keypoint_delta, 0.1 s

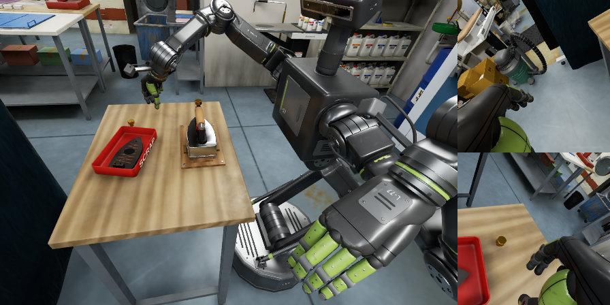R -258 421 756, 1 100 1, -66 0 75, 36, tips 15 21 124, 23 72 126, 6 72 125, -10 40 66, -21 39 59. L 164 308 154, -1 100 0, 89 1 45, 96, tips 15 12 123, 21 -106 124, 4 -106 125, -13 -107 122, -28 -104 102. Base. Camera 1406, 4 65 76, 100 -6 0

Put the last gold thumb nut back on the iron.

R460522512513499516486500481t499500500m500500500r500500500l500499500 L500500500 B500500500
